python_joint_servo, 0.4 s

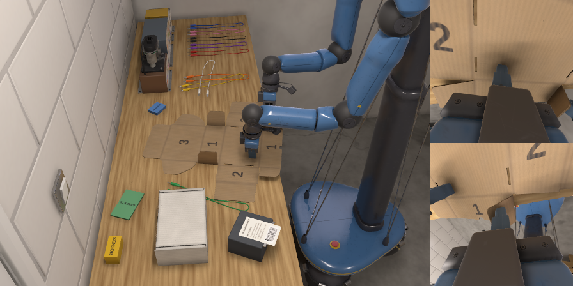R joints -20 -6 109 17 -92 34, 391 -35 917, 7 33 -94, -20 -92 -34, 0. L joints -10 8 87 8 -95 -2, 476 117 875, -3 -14 -99, -21 -97 14, 0. Torso joints 795. Base. Camera 650 1352 2056, -2 -75 -67, -100 7 -5
right.servo_j([-0.348, -0.110, 1.899, 0.291, -1.600, 0.596])
right.gripper.move(0.000)
left.servo_j([-0.167, 0.145, 1.511, 0.139, -1.659, -0.038])
left.gripper.move(0.000)
torso.move(0.795)
base.move(0.000, 0.000, 0.000)

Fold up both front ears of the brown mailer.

right.servo_j([-0.362, -0.098, 1.880, 0.286, -1.590, 0.607])
left.servo_j([-0.164, 0.145, 1.492, 0.140, -1.643, -0.040])
